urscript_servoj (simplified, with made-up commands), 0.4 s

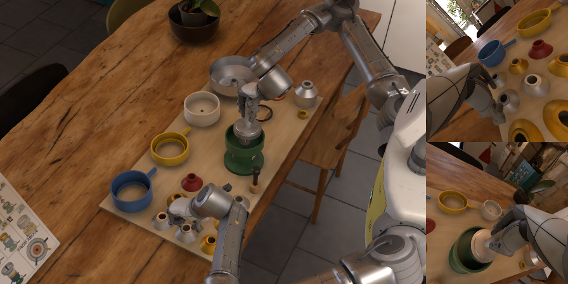R joints 97 78 -85 121 -108 94 -73, 531 -299 220, -1 0 -100, 71 -71 0, 13, tips 16 34 134, 25 63 135, 7 64 135, -11 46 60. L joints 66 44 -77 115 37 -72 77, 642 50 62, 0 0 -100, -97 26 0, 24, tips 15 -22 122, 17 -79 124, 7 -47 80, -11 -43 71. Torso joints 644. Base. Camera 313 924 1396, 18 -67 -72, -97 -25 -1
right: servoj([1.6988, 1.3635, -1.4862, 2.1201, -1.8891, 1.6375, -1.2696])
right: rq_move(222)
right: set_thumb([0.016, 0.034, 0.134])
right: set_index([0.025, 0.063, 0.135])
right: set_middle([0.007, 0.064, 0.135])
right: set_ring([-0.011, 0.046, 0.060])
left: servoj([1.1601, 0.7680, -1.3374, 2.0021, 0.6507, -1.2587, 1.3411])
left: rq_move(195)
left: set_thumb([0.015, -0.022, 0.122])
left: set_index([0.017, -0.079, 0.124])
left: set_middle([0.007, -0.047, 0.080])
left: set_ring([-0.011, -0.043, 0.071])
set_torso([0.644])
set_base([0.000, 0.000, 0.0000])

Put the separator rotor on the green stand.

right: servoj([1.7080, 1.3257, -1.4861, 2.0986, -1.8855, 1.6437, -1.2529])
right: rq_move(255)
right: set_thumb([0.017, 0.055, 0.127])
right: set_index([0.023, 0.052, 0.131])
right: set_middle([0.006, 0.052, 0.130])
left: servoj([1.1597, 0.7692, -1.3367, 2.0035, 0.6510, -1.2580, 1.3412])
left: rq_move(194)
left: set_index([0.016, -0.079, 0.124])
left: set_middle([0.007, -0.047, 0.081])
left: set_ring([-0.011, -0.044, 0.072])
set_base([0.000, 0.000, 0.0001])
